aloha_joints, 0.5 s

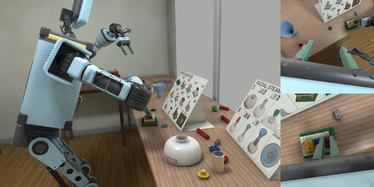R joints 78 42 -80 124 -146 100 102, 450 -197 67, 43 -21 -88, -44 -90 0, 14. L joints 114 50 -59 100 -79 91 -5, 522 206 403, 26 -44 -86, -86 -52 0, 71. Torso joints 442. Base. Camera -70 -1240 478, 40 88 -24, 90 -43 -7
[1.994, 0.865, -1.035, 1.753, -1.385, 1.582, -0.084, 0.65, 1.369, 0.725, -1.403, 2.157, -2.551, 1.737, 1.786, 0.13, 0.442, 0.000, 0.000, 0.000]

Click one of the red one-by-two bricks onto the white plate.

[1.994, 0.864, -1.035, 1.752, -1.386, 1.582, -0.084, 0.65, 1.359, 0.720, -1.410, 2.143, -2.565, 1.724, 1.786, 0.00, 0.442, 0.000, 0.000, 0.000]
